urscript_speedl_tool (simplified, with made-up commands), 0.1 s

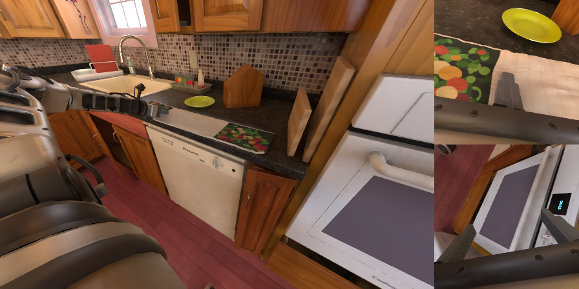R 590 90 -178, -27 71 66, -18 -71 68, 110. L -257 296 679, 48 47 75, 84 0 -54, 0. Head 39 36. Camera 1224, 0 59 81, 100 0 0

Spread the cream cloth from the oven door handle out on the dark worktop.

right: speedl(in_tool([0.000, 0.000, 0.000, 0.00, 0.00, 0.00]), a=5)
right: rq_move(0)
left: speedl(in_tool([0.000, 0.000, 0.000, 0.00, 0.00, 0.00]), a=5)
left: rq_move(254)
set_head([0.00, 0.00])
